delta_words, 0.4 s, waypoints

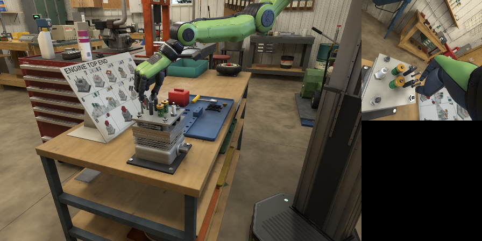R -107 229 677, -23 96 14, -75 -9 -65, 9, tips 15 29 125, 15 63 127, 7 43 73, -10 40 65. Base. Camera 1240, 0 42 91, 100 1 0

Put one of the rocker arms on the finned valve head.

R up 8 tipaway 0 close 2t500503500i500500498m500500501r500500500 B500500500
